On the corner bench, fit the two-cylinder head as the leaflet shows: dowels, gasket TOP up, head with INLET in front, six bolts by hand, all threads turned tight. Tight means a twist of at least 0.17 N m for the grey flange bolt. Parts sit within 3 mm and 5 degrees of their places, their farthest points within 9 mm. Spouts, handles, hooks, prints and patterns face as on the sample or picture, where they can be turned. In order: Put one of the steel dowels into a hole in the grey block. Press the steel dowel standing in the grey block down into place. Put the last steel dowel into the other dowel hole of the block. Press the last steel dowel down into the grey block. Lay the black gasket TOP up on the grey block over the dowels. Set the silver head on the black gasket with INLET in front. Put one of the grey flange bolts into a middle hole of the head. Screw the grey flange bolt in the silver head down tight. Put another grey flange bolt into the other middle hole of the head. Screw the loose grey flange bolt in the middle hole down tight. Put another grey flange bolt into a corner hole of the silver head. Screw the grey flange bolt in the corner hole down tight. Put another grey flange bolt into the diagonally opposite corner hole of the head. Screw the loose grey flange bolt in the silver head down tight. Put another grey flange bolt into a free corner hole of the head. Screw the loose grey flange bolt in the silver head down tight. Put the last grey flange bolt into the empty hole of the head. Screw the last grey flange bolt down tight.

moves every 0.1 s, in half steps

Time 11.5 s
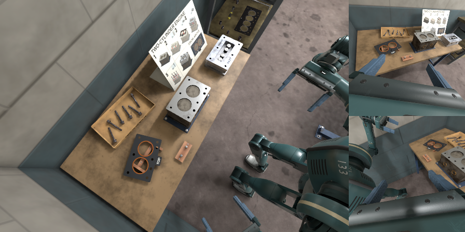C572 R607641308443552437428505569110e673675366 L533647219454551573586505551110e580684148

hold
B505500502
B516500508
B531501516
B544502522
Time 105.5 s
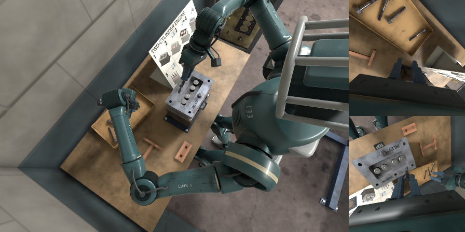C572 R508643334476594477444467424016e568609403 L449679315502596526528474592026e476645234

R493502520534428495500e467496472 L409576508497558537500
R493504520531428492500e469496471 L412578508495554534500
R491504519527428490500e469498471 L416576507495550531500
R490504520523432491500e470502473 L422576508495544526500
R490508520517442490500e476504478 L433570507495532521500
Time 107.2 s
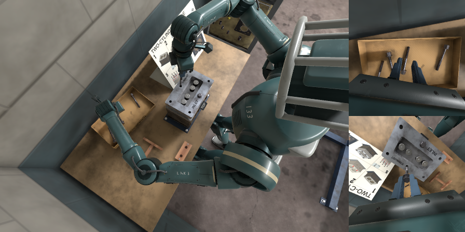C572 R505648342500600501528501404016e557610393 L419709317482596523581501559026e477654247

R503522500
R501522502
R500522500500498500500
R500530500500492500500
R501542502500484500500
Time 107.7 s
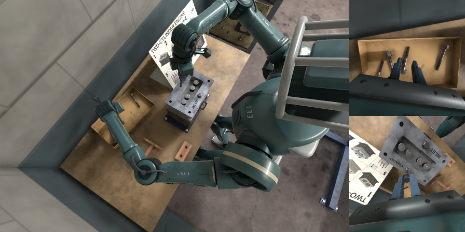C572 R506656342500600500532500405016e557614395 L419709317482596523581501559026e477654247

R501544502500482500500
R500544500502482499500
R500544500502480499500
R501546502502480499500
R501538502
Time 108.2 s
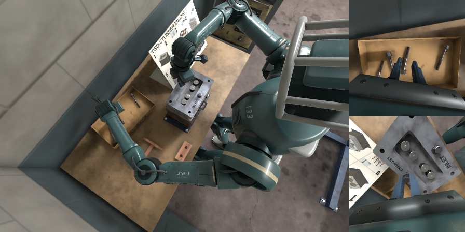C572 R505668341500600500548500412016e556621397 L419709317482596523581501559026e477654247

R501530502502496499500
R501516502
hold
hold
R504500505502516499500
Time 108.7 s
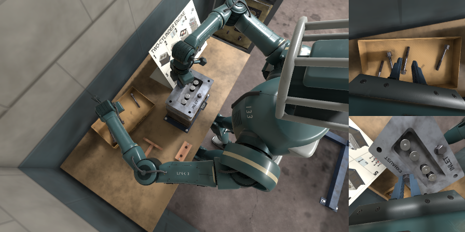C572 R505671341499600500548500412016e556623397 L419709317482596523581501559026e477654247

R502500503502538499500e500486497
R501500502503572498500
R501498502500602497500
R501498502500616497500
R501498502500618497500
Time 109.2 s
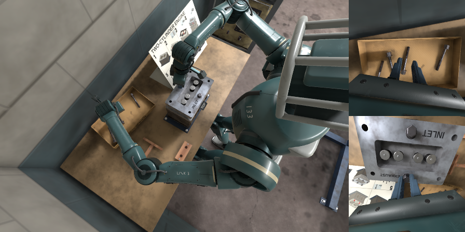C572 R505671341499600501467500406016e556620397 L419709317482596523581501559026e477654247

R500498500499618498500
R500498500499618498500e504478495
R502498499499618498500
R499498498499618498500
R499498498497616500500
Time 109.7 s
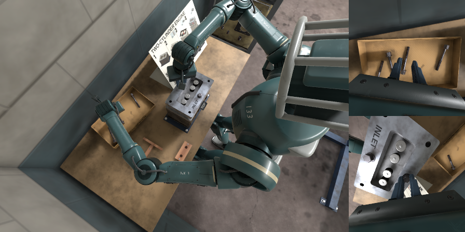C572 R505671342500600501401500489016e557615395 L419709317482596523581501559026e477654247

R499498498498616501500
R498498497498616501500e506474495
R498498497498618501500
R496498498498618501500
R496498498498618501500
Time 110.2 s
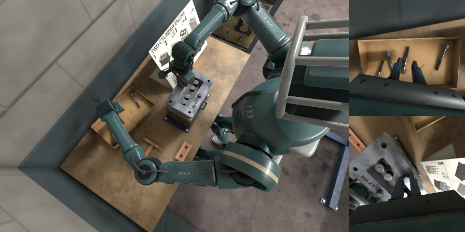C572 R506671341501600501446500584016e558610394 L419708317482596523581501559026e477654247

R496498498500618503500
R494498499500616503500
R494498499500616503500e506470488
R496498501501618502500
R496498501501618502500
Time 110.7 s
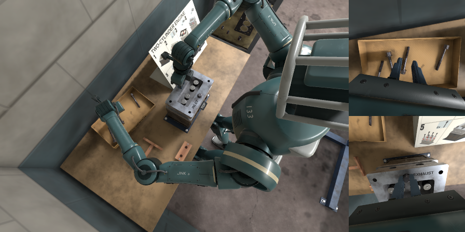C572 R506671341501600500553499585016e559603391 L419708317482596523581501559026e477654247

R496498501501618502500
R496500501501616502500
R497500502501616502500e508464477
R497500502501618502500
R497500502503610500500
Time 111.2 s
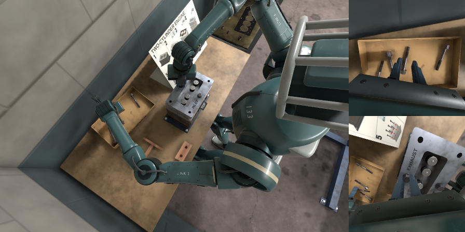C572 R505671341500600500600500491016e561595386 L419709317482596523581501559026e477654247

R498500504502568499500
R498500504503524500500
hold
hold
R500500503500482500510
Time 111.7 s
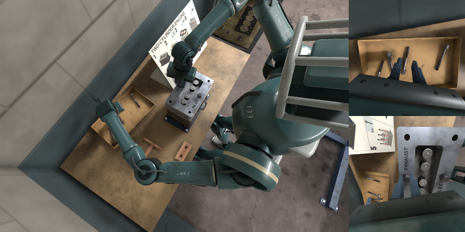C572 R505671341500600500596500472017e562592384 L419709317482596523581501559026e477654247

R500500503500462500500
R500500500503430500500
R500500497503400500500
R500500500500386500500
R500500503500384500500
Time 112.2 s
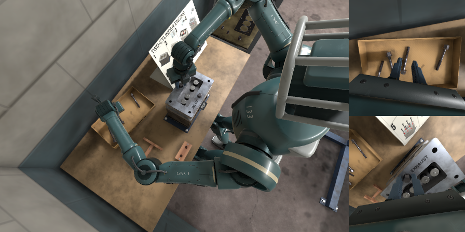C572 R505671341500600500586500552026e560598389 L419709317482596523581501559026e477654247

R500500500500386500500
R502500499500386500500e496522511
R500500500500386500500
R500500500500384500500 L500500500
R500500500500384500500
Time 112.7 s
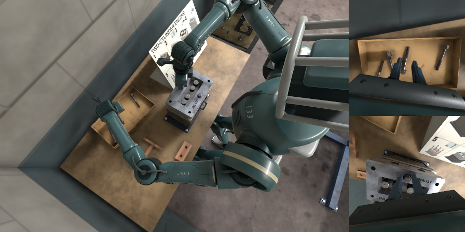C572 R505671341500600500492500600026e559606393 L419709317482596523581501559026e477654247

R500500500500386500500
R500500500500384500500e495520506
R500500500500384500500
R500502500500386500500
R500500500500386500500
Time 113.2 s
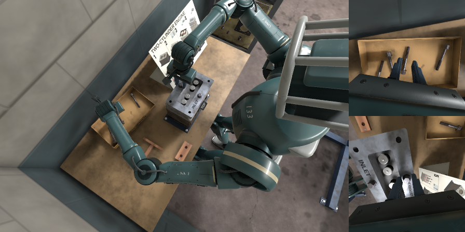C572 R505671341500600501408500539026e557612395 L419709317482596523581501559026e477654247

R500500500500384500500e498514504
R500500500500384500500
R500500500500386500500
R500500500500386500500
R500500500500384500500
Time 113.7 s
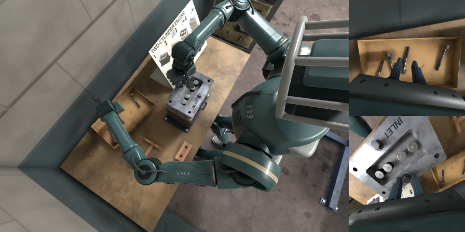C572 R505671341500600501424500435026e556618396 L419709317482596523581501559026e477654247

R500500500500384500500e496514501
R500500500500384500500
R500500500500384500500
R500502500500386500500
R500500500501394502500e496508498
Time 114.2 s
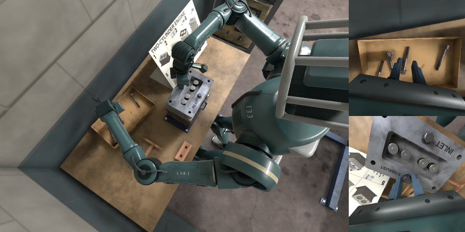C572 R505671341500600500523500403026e556622397 L419709317482596523581501559026e477654247

R500500500500432500500
hold
hold
hold
R500500500500516500474
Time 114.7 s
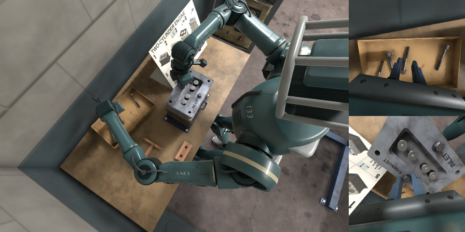C572 R505671341500600500540500408025e556623397 L419709317482596523581501559026e477654247

R500500500500536500500
R500500500500570500500
R500500500500602500500
R500500500500614500500e502480496
R500500500500616500500
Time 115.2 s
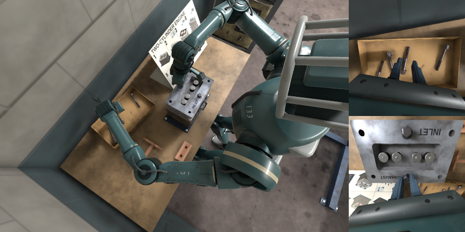C572 R505671341500600500470500405016e556620396 L419709317482596523581501559026e477654247

R499500498500616500500
R499500498500618500500
R499500498500618500500
R499500498500616500500e504478495
R499500498500616500500
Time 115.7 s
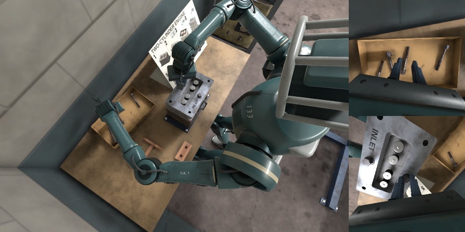C572 R505671341500600501400500496016e557615396 L419709317482596523581501559026e477654247

R499500498500618500500
R499500498500618500500
R498500497500616500500
R498500497500618500500e504476492
R498500497498618501500
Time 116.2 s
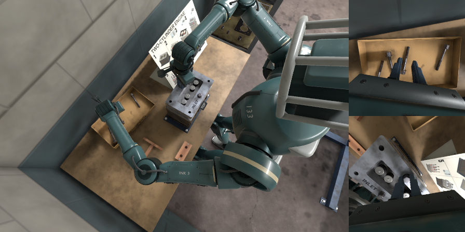C572 R506671341500600501454499589016e558610394 L419709317482596523581501559026e477654247

R498500497498616501500
R497500500500616500500e506472488
R497500500500618500500
R497500500500618500500
R497500500500618500500
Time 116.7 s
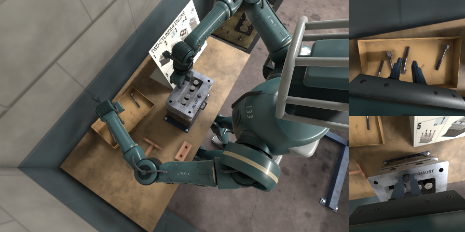C572 R506671341500600501560499580016e560603391 L419709317482596523581501559026e477654247

R497500500501618502500
R497500500501616502500
R497500500500616500500
R497500500500618500500e508464477
R498500501501610502500
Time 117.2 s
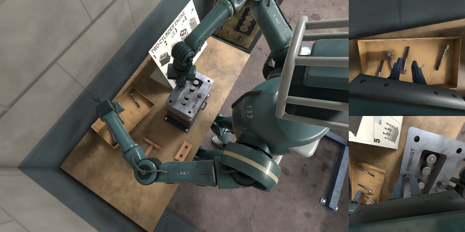C572 R505671341500600501598500482016e561595386 L419708317482596523581501559026e477654247

R498500501501566502500
R498500501500524500500
hold
hold
R500500500500484500510
